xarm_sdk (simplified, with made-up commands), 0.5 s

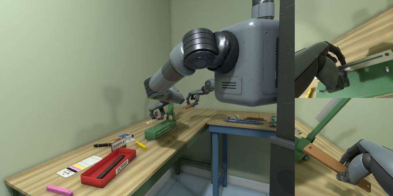R 785 -200 149, 30 19 -93, 80 48 35, 20, tips 16 25 124, 25 62 125, 6 62 124, -14 43 57. L 720 108 83, 4 -1 -100, -66 -75 -2, 5, tips 17 -31 107, 25 -60 109, 6 -45 63, -13 -42 57. Camera -396 584 392, 93 -35 -13, -36 -93 -5
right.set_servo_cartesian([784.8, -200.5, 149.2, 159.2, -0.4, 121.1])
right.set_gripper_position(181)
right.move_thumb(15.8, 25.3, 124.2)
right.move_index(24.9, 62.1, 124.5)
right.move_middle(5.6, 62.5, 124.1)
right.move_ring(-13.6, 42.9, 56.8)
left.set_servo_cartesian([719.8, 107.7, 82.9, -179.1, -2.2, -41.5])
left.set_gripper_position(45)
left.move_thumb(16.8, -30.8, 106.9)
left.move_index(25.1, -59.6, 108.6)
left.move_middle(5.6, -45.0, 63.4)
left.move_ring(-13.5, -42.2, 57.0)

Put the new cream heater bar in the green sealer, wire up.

right.set_servo_cartesian([784.7, -200.8, 149.3, 159.2, -0.4, 121.1])
right.set_gripper_position(49)
right.move_thumb(17.4, 37.4, 121.9)
right.move_index(23.9, 55.6, 122.5)
right.move_middle(5.6, 57.5, 122.8)
right.move_ring(-13.5, 43.0, 56.8)
left.set_servo_cartesian([695.7, 102.1, 77.5, -177.8, -2.4, -36.8])
left.set_gripper_position(0)
left.move_thumb(18.2, -36.4, 105.0)
left.move_index(24.6, -53.4, 105.3)
left.move_middle(5.6, -44.5, 64.0)
left.move_ring(-13.3, -41.8, 57.3)
